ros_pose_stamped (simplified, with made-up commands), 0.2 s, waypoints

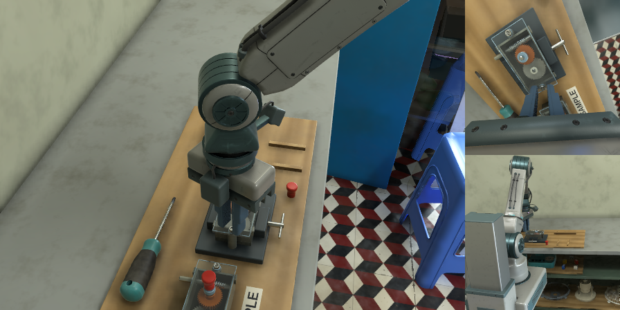R 575 113 899, 0 1 -100, -96 29 0, 15. Camera 414 541 1438, 26 -70 -67, -94 -34 -1
pose: {position: {x: 0.5747, y: 0.1129, z: 0.8992}, orientation: {x: -0.597, y: 0.802, z: 0.004, w: 0.001}}
gripper: {position: 0.0154}

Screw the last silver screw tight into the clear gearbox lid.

pose: {position: {x: 0.5853, y: 0.1181, z: 0.9101}, orientation: {x: -0.611, y: 0.791, z: -0.021, w: -0.021}}
gripper: {position: 0.0504}
